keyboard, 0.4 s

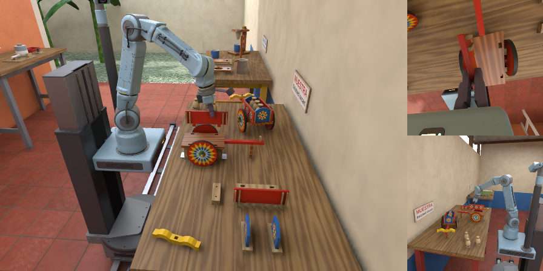R 30 442 953, 21 98 -2, -9 0 -100, 7. Base. Camera 637, -1 50 87, 100 1 0

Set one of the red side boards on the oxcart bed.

> a8 f31 w12 x6
